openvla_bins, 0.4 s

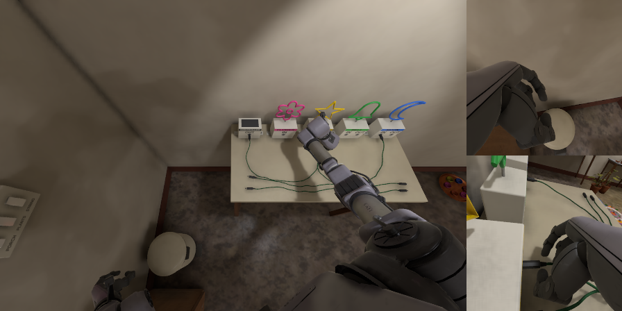R 491 -77 928, 10 12 99, 92 37 -14, 10, tips 15 28 109, 22 64 110, 5 44 74, -11 40 66, -27 38 60. L -365 394 580, 10 -1 99, 97 -24 -10, 10, tips 15 -29 108, 22 -64 109, 5 -44 74, -11 -40 66, -27 -37 59. Base. Head -34 64. Camera 832, 0 -44 -90

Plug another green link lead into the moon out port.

125 129 118 128 126 125 26 128 128 128 128 128 128 128 128 128 128 128 128 128 128 128 128 128 128 128 128 128 26 128 128 128 128 128 128 128 128 128 128 128 128 128 128 128 128 128 128 128 128
